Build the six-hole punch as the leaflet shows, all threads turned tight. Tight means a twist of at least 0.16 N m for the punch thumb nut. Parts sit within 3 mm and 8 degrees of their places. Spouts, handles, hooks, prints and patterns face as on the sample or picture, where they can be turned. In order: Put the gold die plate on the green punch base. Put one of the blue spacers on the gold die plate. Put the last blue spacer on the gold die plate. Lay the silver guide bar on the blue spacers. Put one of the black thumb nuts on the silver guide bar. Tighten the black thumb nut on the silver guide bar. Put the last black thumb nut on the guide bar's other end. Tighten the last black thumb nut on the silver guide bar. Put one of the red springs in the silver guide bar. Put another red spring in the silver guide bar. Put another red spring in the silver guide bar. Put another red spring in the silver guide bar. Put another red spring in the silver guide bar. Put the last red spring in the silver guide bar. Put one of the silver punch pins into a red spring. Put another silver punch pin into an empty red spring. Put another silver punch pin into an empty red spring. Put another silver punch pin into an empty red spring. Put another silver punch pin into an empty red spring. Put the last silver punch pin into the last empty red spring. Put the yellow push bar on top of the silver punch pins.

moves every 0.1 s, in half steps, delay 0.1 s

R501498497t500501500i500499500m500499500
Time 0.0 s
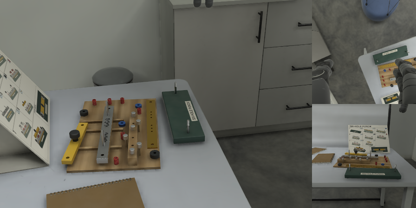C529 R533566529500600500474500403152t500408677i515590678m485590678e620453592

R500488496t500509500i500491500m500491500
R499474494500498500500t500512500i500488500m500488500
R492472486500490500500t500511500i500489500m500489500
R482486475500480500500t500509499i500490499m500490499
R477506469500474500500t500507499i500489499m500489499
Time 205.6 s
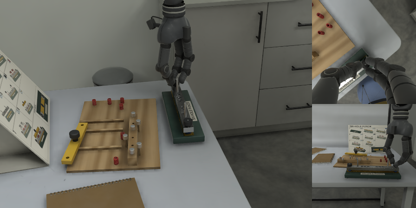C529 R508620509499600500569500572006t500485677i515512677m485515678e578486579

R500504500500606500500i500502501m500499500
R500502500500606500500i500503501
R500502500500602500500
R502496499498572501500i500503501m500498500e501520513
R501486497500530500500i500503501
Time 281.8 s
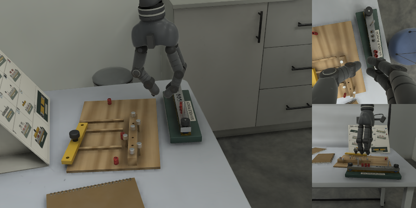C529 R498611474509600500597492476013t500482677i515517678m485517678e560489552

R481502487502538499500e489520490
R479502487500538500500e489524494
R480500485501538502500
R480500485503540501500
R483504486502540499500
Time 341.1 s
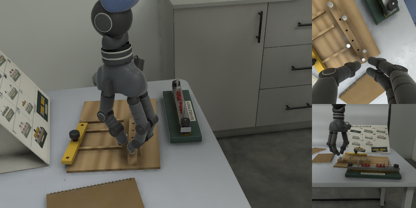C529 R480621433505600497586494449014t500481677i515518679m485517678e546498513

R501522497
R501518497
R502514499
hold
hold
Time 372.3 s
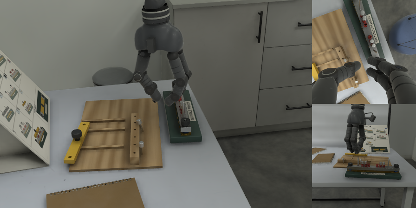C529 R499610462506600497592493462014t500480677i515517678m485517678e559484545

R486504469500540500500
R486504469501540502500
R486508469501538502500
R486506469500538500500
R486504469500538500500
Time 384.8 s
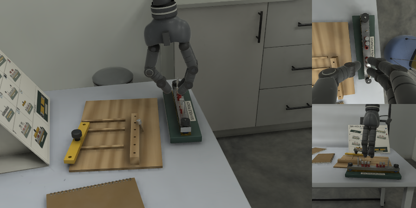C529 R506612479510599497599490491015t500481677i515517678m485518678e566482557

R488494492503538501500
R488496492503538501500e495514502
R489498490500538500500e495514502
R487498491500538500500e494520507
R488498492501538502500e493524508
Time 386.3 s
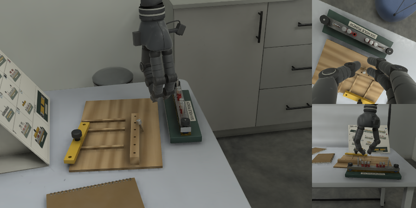C529 R495613474502600492540492408015t500480677i515517678m485518678e562495561

R489500490501538502500e492516497
R488502492501538502500e492518497
R488500492501538502500e493514494
R488500492500538500500e491518495
R488500492500538500500
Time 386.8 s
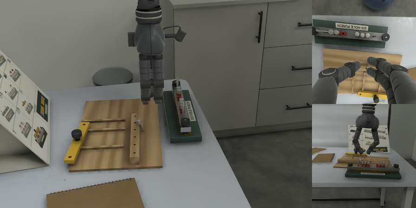C529 R492614472498600493505493400015t500481677i515517678m485518678e560498559

R487500491503538501500
R489502490503538501500
R489502490501538502500
R490504492501538502500e494494483
R490504492501538502500e496478476
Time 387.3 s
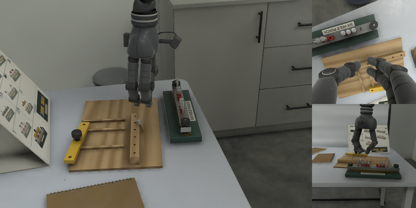C529 R488615470496600495470494405015t500480677i515517678m485518678e558502558

R490502492503538501500e493492479
R490504492501538502500e490514487
R490508492501536502500e488522488
R490506492501538502500e488522488
R490506492501538502500e490510483
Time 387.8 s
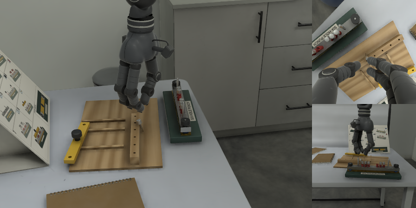C529 R485617468493600498439494421015t500480677i515517678m485518678e556501553

R490512493500532500500e492498477
R492518493500522500500e492496477
R495514494501514502500e493500484
R499506498
hold
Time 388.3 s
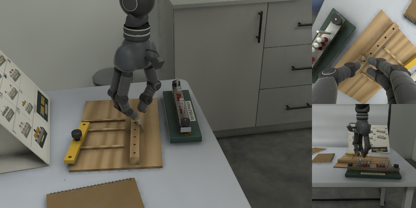C529 R482620467492600500423494437015t500480677i515517678m485518678e554501548

R502498499
hold
hold
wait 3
R502500499
R501504497
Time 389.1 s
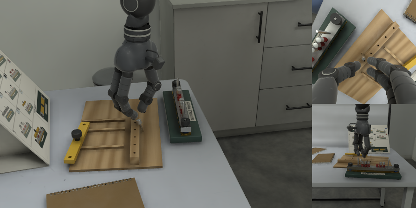C529 R482621467492600500423494437015t500480677i515517678m485518678e554501548

R503508497
R503508497
R504508498
R502508499
R501510497
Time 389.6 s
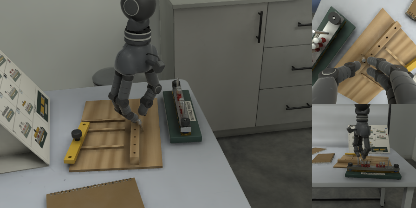C529 R483623467492600500423494436015t500480677i515517678m485518678e554502548

R501510497
R501508497
R502508499
R502506499
hold
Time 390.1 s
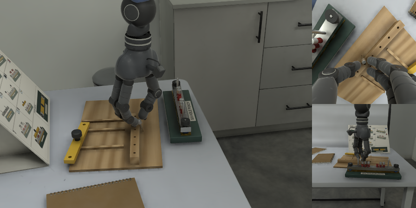C529 R483626467492600500423494436015t500480677i515517678m485518678e553504548

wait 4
Ri500501501
hold
Rt500504500i500498501m500496500
R501498497t500506500i500495500m500494500
Ri500494500
R502498499502500499500t500506500i500494500m500494500
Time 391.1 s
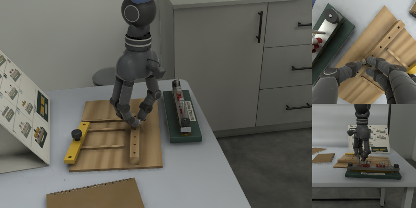C529 R483626467492600499423493436008t500485677i515515679m485514679e553504549

Rt500506500i500494500m500494500
Rt500502499i500498499m500499499
Rt500502498i500497498m500499499
R501500497m500501499
R501498497500500500500
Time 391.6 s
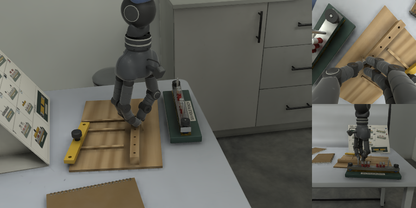C529 R483626467493600500423494437002t500487677i515513679m485510678e553504548

R501498497
hold
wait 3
R504498498
R505498498
R505498498
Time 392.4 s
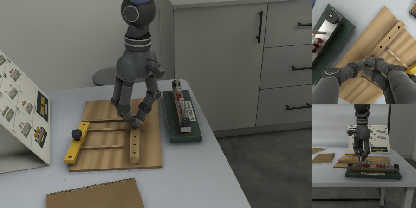C529 R483626467493600500423494437002t500487676i515513678m485510677e553504548

R505498498
R505498498
R505498496
R505498496
hold
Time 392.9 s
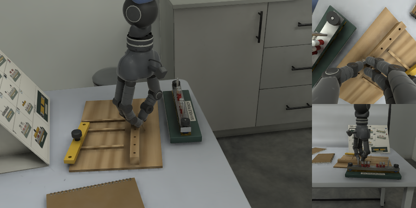C529 R484626467493600500423494437002t500487676i515513678m485510677e553504549

hold
hold
R504496498499500503500
R506494499499500507500
R509494500499500512500
R509496500497500517500
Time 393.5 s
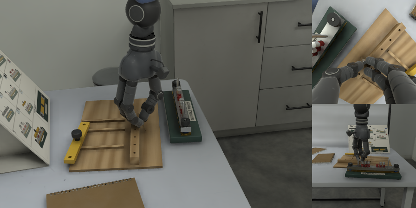C529 R485626467490600499423492437002t500487676i515513678m485510677e554504550

R511496500495500522500
R511496500494500525500
R513496499495500522500
R511498500496500520500
R505496498497500512500
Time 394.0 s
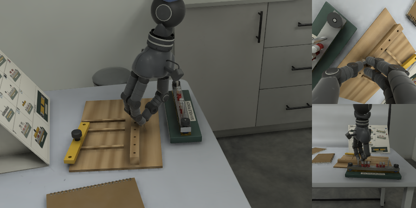C529 R487625467472596495426475437002t500487676i515513678m485510677e558505561

hold
hold
hold
R502500499
R502502499
R502502499e500500500
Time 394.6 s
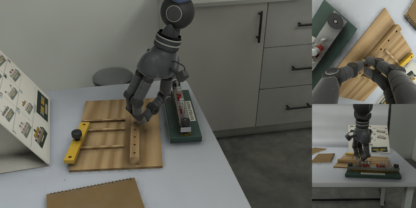C529 R487625467467594494428471438002t500487676i515513678m485510677e560506563

R501502497
R501502497
R502504499
hold
hold
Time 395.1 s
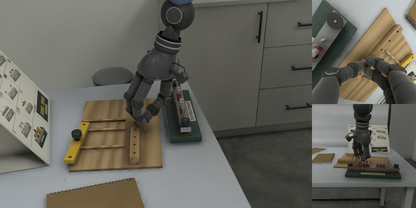C529 R487626467467594494428470438002t500488676i515514678m485510677e560505563

hold
R501488497
R502474499
R503456501501496502500
R505448502500492500500
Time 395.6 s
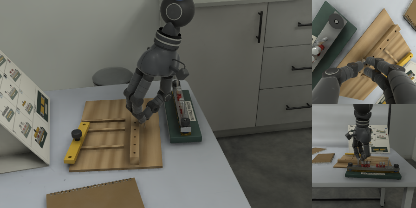C529 R487623467467594494428471437002t500488676i515514678m485510677e560504563

R507452506500482500500e522474525
R508466507500470500500e524484533
R508478507500462500500e523496538
R509482509499460498500e523500538
R510484508497460499500e523502536
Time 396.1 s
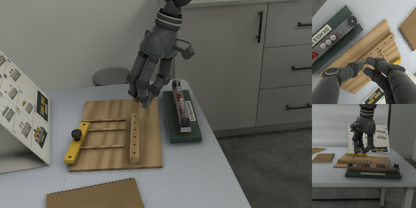C529 R489614469469594486445470422002t500488676i515514678m485510677e566499570

R510482508498460501500e522502534
R510484508500462500500e520500530
R510486508499462498500e519500527
R511488510499460498500e518500525
R513490509497460499500e516500521
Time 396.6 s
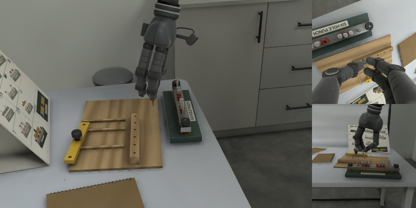C529 R492611471477594475476470408002t500488676i515514678m485510677e571497577

R514490511497460499500
R512490512500462500500
R511492510500462500500
R513492509499462498500
R514492511499460498500e505490502
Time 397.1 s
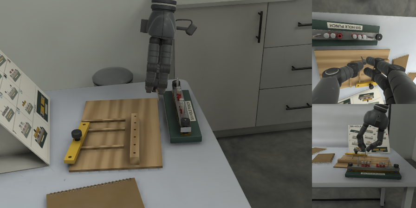C529 R495609474487594468510469405002t500488676i515514678m485510677e575496581

R514492511500460500500e504486498
R514494511500462500500e503486497
R513494509499462498500
R511492510499460498500
R511492510500460500500
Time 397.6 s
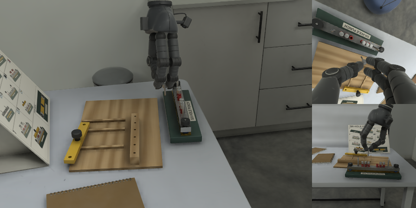C529 R499607478500594465543468416002t500488676i515514678m485510677e576492581

R513492509500462500500
R513492509500462500500
R513494509499462498500e493476475
R513494509499462498500
R513494509500460500500
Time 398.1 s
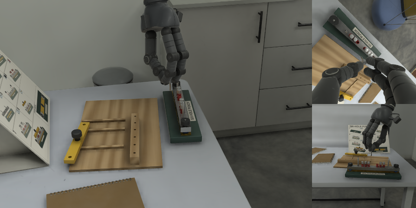C529 R502606481513593467570467436002t500488676i515514678m485510677e575487576

R513496509500460500500
R515496509500462500500
R515500509500462500500
R513500509500460500500
R513504509500460500500
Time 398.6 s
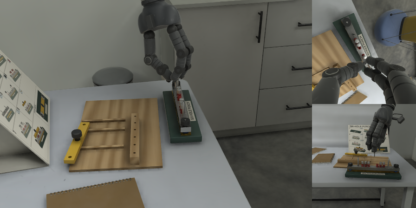C529 R506606484524593473588467466002t500488676i515514678m485510677e573480568

R513512509500462500500
R512520508500466500500e478508470
R509524505502478499500e480520485
R507524501
R504514500
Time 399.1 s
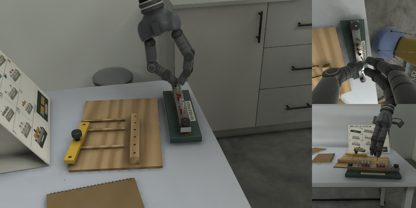C529 R509611487531593480594467492002t500488676i515514678m485510677e569478560

hold
hold
hold
R501498497
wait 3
R501498497
R499500498
R499502498
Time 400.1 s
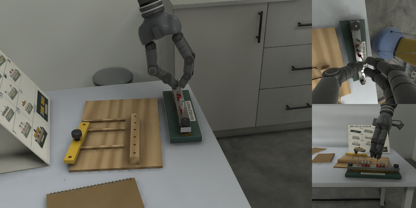C529 R509612487531593481594467491002t500488676i515514678m485510677e568480560

hold
R501502497
R501504497
R502506499
R502506499
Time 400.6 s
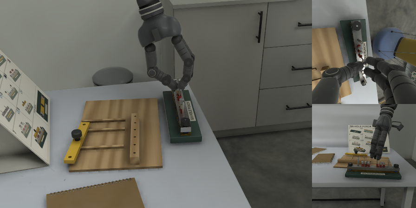C529 R509614487531593481594467491002t500488676i515514678m485510677e568481560

R501508497
R503508497
R503508497
R502506499
R502506499
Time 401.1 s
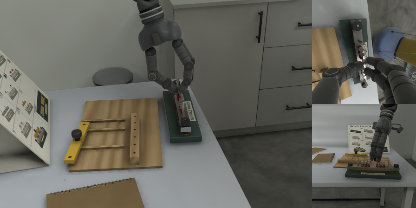C529 R509616487531593481594467491002t500488676i515514678m485510677e567482560

R501508497
R501508497
R501506497
R502504499
hold
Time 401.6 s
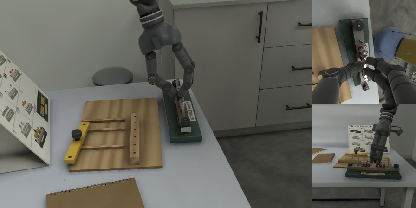C529 R509619487531593481594467492002t500488676i515514678m485510677e566484560

hold
hold
hold
Rt500501500i500498499
R501496497t500501500i500499500
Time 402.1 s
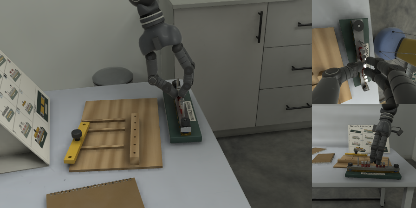C529 R509619487531593481594467491002t500488676i515514678m485510677e566484560

Rt500498500i500502500m500502500
Rt500497500i500503500m500503500
Rt500496500i500504500m500505500
Rt500492500i500508500m500509500
Rt500490500i500509500m500512501
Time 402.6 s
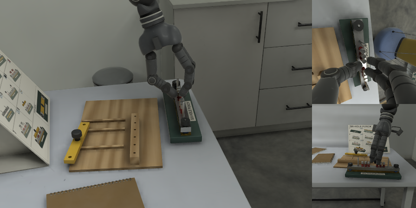C529 R509619487531593481594467491009t500484676i515517679m485513677e566484560

hold
Rt500495500
hold
Rt500499500m500501500
hold
R501492497
R501480497
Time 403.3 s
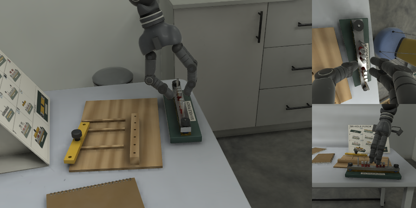C529 R509619487531593481594467491028t500474677i515525679m485524678e566484560

R496462495
R490446492501498502500
R471446480502498504500
R444460464506498508500e481478438
R421480450508498512500e467490416
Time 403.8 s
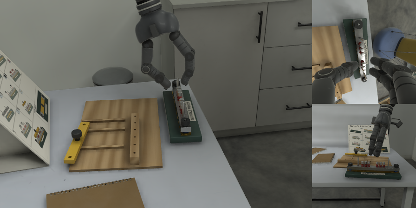C529 R506609485530594481595468492028t500474677i515525679m485524678e568479557

R414496444508498514500e460504411
R414504444508498514500e460514411
R414506444508498514500e461520408
R414508444508498514500e463524407
R414508444507498515500e465526406
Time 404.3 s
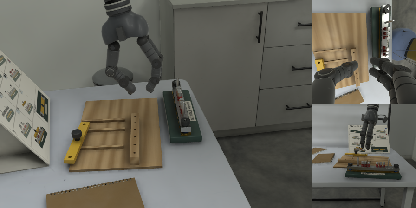C529 R483608472520597489597479492028t500474677i515525679m485524678e558478534

R412508445507498516500e467532407
R412508445509498516500e465552413
R414510444509500516500e462568416
R415514446507500515500e462582421
R430524457506498513500e466584430
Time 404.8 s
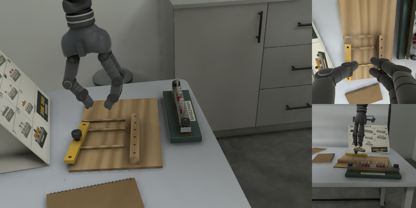C529 R459610458509600496599491493028t500474677i515525679m485524678e549488510

R450538467507498510500
R471542480506500508500
R490534492502500505500
R497520499e491532500
hold
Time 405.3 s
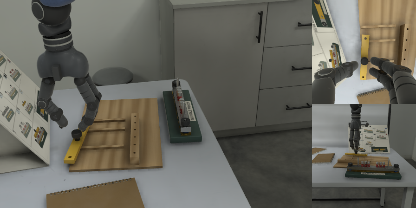C529 R447619451502600500600498494028t500474677i515525679m485524678e544502498

hold
hold
hold
hold
R504508498
R504518498
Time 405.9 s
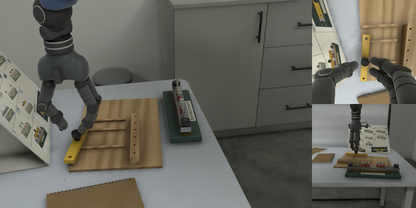C529 R446620451501600500600499494028t500474677i515525679m485524678e543504499

R504524498
R501520497
R501518497
R502512499
R502506499
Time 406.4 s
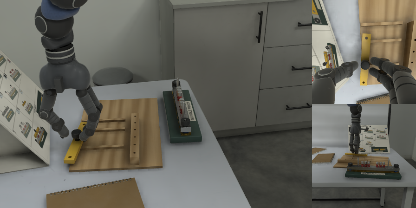C529 R447625451501600500600499494028t500474677i515525679m485524678e543508499

R502500499
hold
hold
Rt500505500i500494500m500494500
hold
Rt500505500i500494500
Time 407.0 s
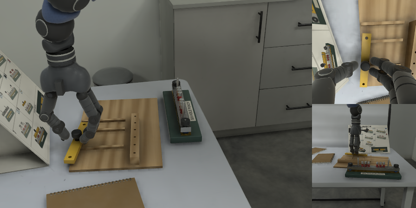C529 R447627451501600500600499494027t500475676i515524679m485524678e542508499

Rt500505500i500494499m500494499
Rt500505500i500494499m500494500
Rt500499500i500499499
Rt500504499i500496499m500498499
Rt500511495i500491496m500493496
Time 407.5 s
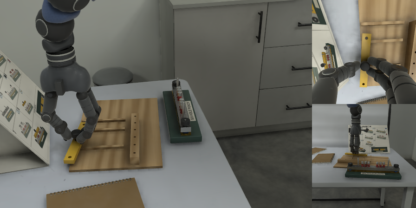C529 R447626451501600500600499494015t500480677i515518679m485516679e542508499

Rt500516494i500489496m500492496
Rt500514494m500491496
R502490499
R504478500i500489497
R511458504i500489496
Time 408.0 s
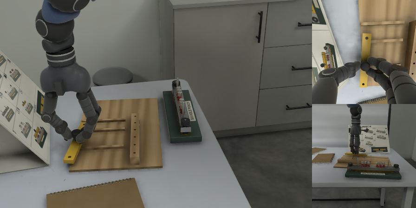C529 R447626451501600500600499494012t500482676i515517678m485515677e542508499

R520438511500498500500
R543432522500496500500t500514495i500488496m500491497
R569440537500496500500t500516494i500486495m500489496
R587454547500494500500t500517492i500485494m500488495
R596462553499494498500t500518492i500484494m500487495
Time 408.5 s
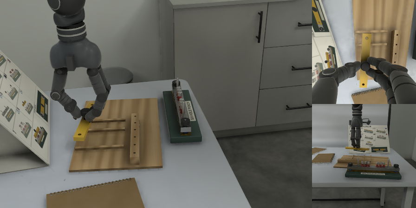C529 R455613456500600500600500496012t500482676i515518678m485515677e547495512

R599468554499494498500e536454600
R598470552501494497500
R597470551501494497500
R597470551498494496500
R598472552498494496500
